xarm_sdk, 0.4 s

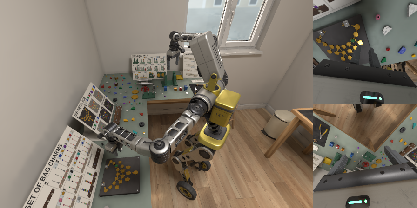R 390 -101 415, 0 0 -100, 0 100 0, 110. L 344 561 102, 0 0 -100, 20 -98 0, 24. Base. Camera -148 807 877, 48 -62 -63, -79 -61 -1
right.set_servo_cartesian([390.0, -100.7, 414.6, 179.9, 0.0, 179.9])
right.set_gripper_position(850)
left.set_servo_cartesian([344.1, 560.5, 102.0, -179.8, -0.3, 11.7])
left.set_gripper_position(188)
base.move(0.0, 0.0, 0.0)

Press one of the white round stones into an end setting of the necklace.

right.set_servo_cartesian([390.1, -100.4, 414.5, 179.9, 0.0, 179.9])
left.set_servo_cartesian([386.1, 446.8, 103.6, -180.1, 0.4, 12.5])
base.move(-0.1, 0.0, 0.0)
